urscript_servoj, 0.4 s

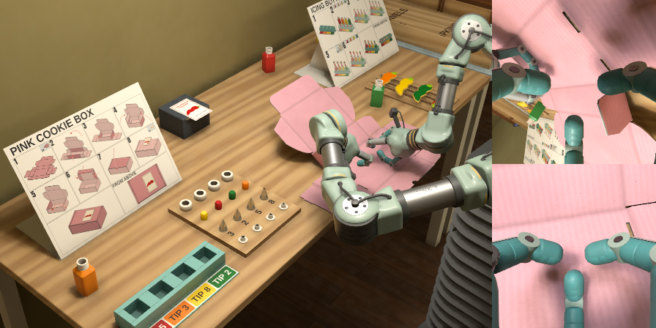R joints 109 -15 -140 113 -163 90 65, 525 34 34, 81 -4 -58, -34 -85 -41, 22, tips 0 -19 133, 17 9 132, -16 9 133. L joints 62 60 -57 107 -102 85 103, 478 222 91, 10 -60 -79, 7 80 -60, 44, tips 0 30 133, 26 -15 133, -26 -15 132. Torso joints 309. Base. Camera -359 1406 1123, 59 -56 -59, -68 -73 1
servoj([1.9074, -0.2562, -2.4410, 1.9659, -2.8398, 1.5636, 1.1370]) # right
rq_move(216) # right
set_thumb([0.000, -0.019, 0.133]) # right
set_index([0.017, 0.009, 0.132]) # right
set_middle([-0.016, 0.009, 0.133]) # right
servoj([1.0785, 1.0524, -0.9964, 1.8679, -1.7840, 1.4889, 1.7997]) # left
rq_move(176) # left
set_thumb([0.000, 0.030, 0.133]) # left
set_index([0.026, -0.015, 0.133]) # left
set_middle([-0.026, -0.015, 0.132]) # left
set_torso([0.309])
set_base([0.000, 0.000, 0.0000])

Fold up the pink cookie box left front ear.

servoj([1.8927, -0.2762, -2.4603, 1.9635, -2.8628, 1.5840, 1.1547]) # right
rq_move(195) # right
set_index([0.017, 0.010, 0.133]) # right
set_middle([-0.033, 0.016, 0.137]) # right
servoj([0.9008, 1.1704, -0.9681, 1.8758, -1.5332, 1.4765, 1.6095]) # left
set_thumb([0.000, 0.030, 0.132]) # left
set_middle([-0.026, -0.015, 0.133]) # left
